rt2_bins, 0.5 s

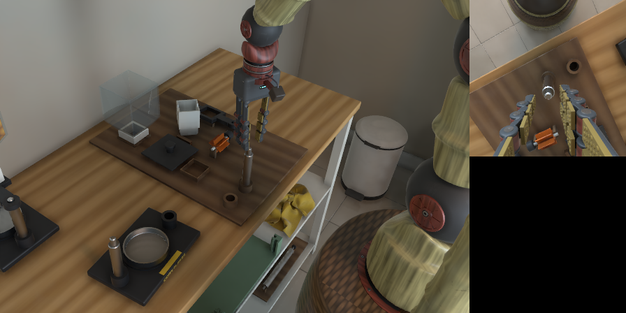R 493 -122 1004, -1 0 -100, 29 96 -1, 35. Camera -21 565 1674, 48 -59 -65, -74 -67 6

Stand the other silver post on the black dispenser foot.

0 128 128 103 129 127 128 254
